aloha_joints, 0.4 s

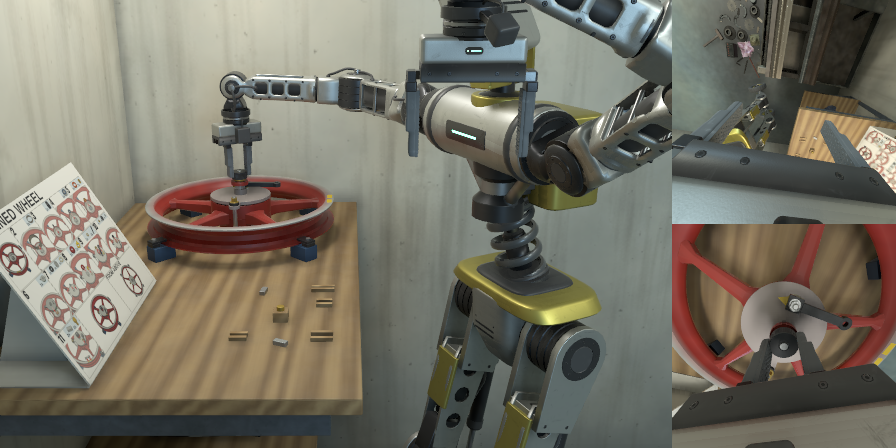R joints 27 90 -24 65 -92 93 58, 324 -658 165, 0 0 -100, -99 -12 0, 35. L joints 161 60 -126 95 -55 115 -85, 340 350 433, 0 0 -100, 89 -46 0, 110. Torso joints 465. Base. Camera 799 1035 616, -38 -87 -32, -92 40 -1
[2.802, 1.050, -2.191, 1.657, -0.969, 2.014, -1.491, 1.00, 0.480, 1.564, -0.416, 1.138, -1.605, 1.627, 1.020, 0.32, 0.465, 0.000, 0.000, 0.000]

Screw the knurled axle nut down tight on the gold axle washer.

[2.802, 1.050, -2.191, 1.658, -0.969, 2.014, -1.491, 1.00, 0.478, 1.561, -0.410, 1.135, -1.608, 1.630, 1.925, 0.00, 0.465, 0.000, 0.000, 0.000]
